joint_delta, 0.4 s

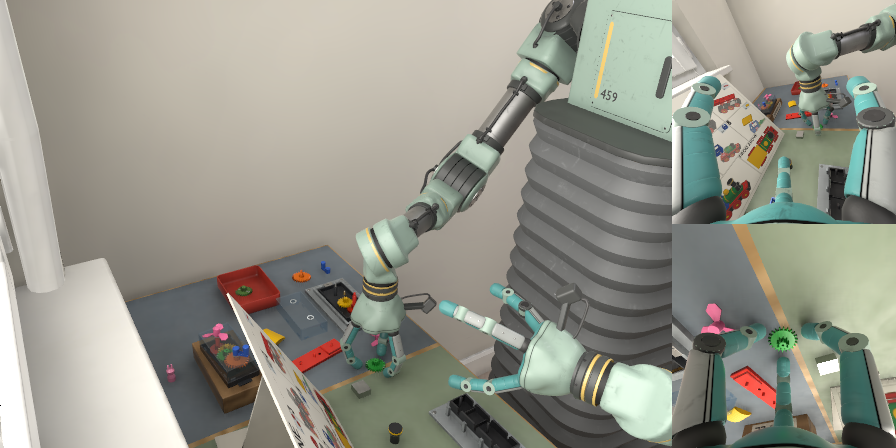R joints 36 1 -39 64 59 -113 25, 513 -52 15, 0 0 -100, 70 72 0, 47, tips 0 -32 146, 27 15 146, -28 15 147. L joints 37 58 -74 97 2 35 136, 482 156 232, 44 -90 -7, -87 -44 23, 142, tips 0 82 147, 71 -41 147, -71 -41 147. Torso joints 446. Base. Camera 895 666 723, -34 -81 -47, -92 38 1

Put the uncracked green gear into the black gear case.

R500500499497499502498487t500507500i494497500m507497500 B500500500
